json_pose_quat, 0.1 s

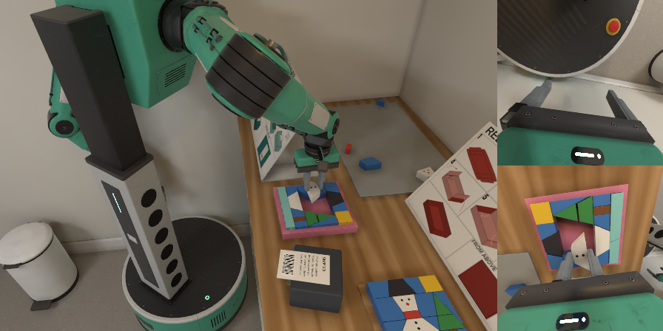R 96 -559 944, 0 0 -100, -67 74 0, 28. L 84 241 467, -1 0 -100, -64 77 0, 110. Base. Camera -564 -812 1593, 63 45 -63, 55 -83 -5
{"right": {"position": [0.096, -0.559, 0.944], "rotation": [0.002, 0.359, -0.933, 0.001], "gripper": 0.028}, "left": {"position": [0.084, 0.241, 0.467], "rotation": [0.004, 0.343, -0.939, 0.000], "gripper": 0.110}, "base": [0.000, 0.000, 0.000]}

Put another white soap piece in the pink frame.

{"right": {"position": [0.079, -0.550, 0.940], "rotation": [0.006, 0.334, -0.942, -0.001], "gripper": 0.022}, "left": {"rotation": [0.005, 0.343, -0.939, 0.000]}}
